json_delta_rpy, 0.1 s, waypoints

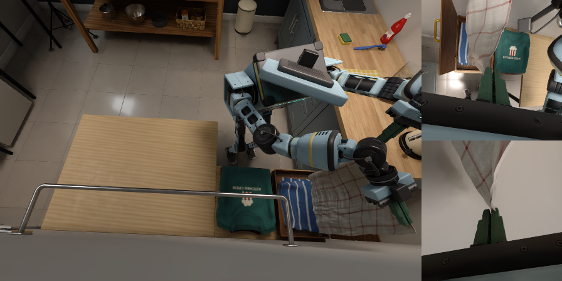R 734 -37 572, 90 25 -36, -17 96 23, 2. L 507 57 575, 29 -38 -87, -43 -87 24, 2. Base. Camera 609 -578 1131, -39 14 -91, 27 96 4

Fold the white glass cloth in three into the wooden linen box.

{"right": {"position": {"x": -0.3, "y": 0.2, "z": 0.3}, "grip": 0.00}, "left": {"position": {"x": 0.2, "y": 0.1, "z": 0.0}, "grip": 0.00}, "base": {"forward": 0.5, "left": 0.1, "turn_left": 0.0}}
